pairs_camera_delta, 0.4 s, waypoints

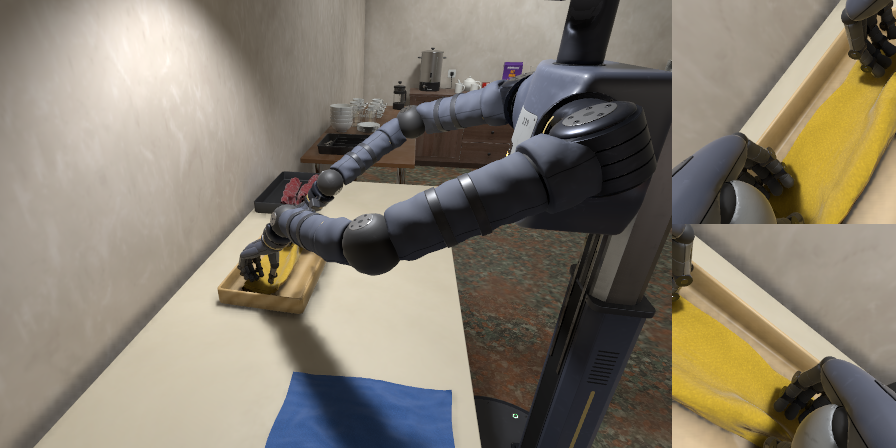R -122 57 1186, -1 90 44, -98 -10 19, 25, tips 15 27 125, 21 66 125, 4 66 126, -13 68 122, -28 69 109. L -183 135 1022, 0 89 45, 81 26 -52, 25, tips 15 -27 124, 21 -67 125, 4 -67 125, -13 -67 122, -27 -69 109. Base. Camera 1409, -1 -90 -44

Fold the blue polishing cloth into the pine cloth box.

R: position x=+0 y=+8 z=+4 grip=-1 thumb thumb_x=+0 thumb_y=+0 thumb_z=+0 index index_x=+0 index_y=+0 index_z=+0 middle middle_x=+0 middle_y=+0 middle_z=+0 ring ring_x=+0 ring_y=+0 ring_z=+0 little little_x=+0 little_y=+0 little_z=+0 | L: position x=-1 y=+9 z=+6 rotation rx=+0.0 ry=-0.1 rz=+0.1 grip=+1 thumb thumb_x=+0 thumb_y=+0 thumb_z=+0 index index_x=+0 index_y=+0 index_z=+0 middle middle_x=+0 middle_y=+0 middle_z=+0 ring ring_x=+0 ring_y=+0 ring_z=+0 little little_x=+0 little_y=+0 little_z=+0 | base forward=+0 left=+0 turn_left=+0.0
